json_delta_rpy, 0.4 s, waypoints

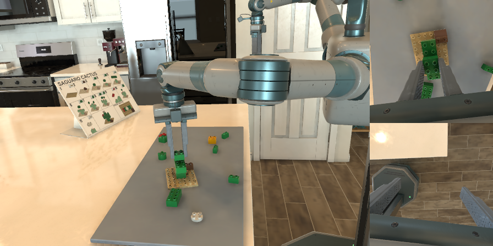R 447 -403 277, 0 0 -100, 0 -100 0, 128. L 567 427 104, -1 0 -100, -88 -47 1, 30. Base. Camera 199 1246 537, 36 -87 -35, -93 -36 -7

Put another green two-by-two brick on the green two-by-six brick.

{"right": {"position": {"x": 0.0, "y": 0.2, "z": 0.4}, "rotation": {"roll": 0.0, "pitch": -0.1, "yaw": 0.0}}, "left": {"position": {"x": 0.1, "y": -0.4, "z": -10.8}, "rotation": {"roll": -0.2, "pitch": -0.1, "yaw": -0.5}, "grip": 0.00}, "base": {"forward": 0.2, "left": -0.3, "turn_left": 0.0}}
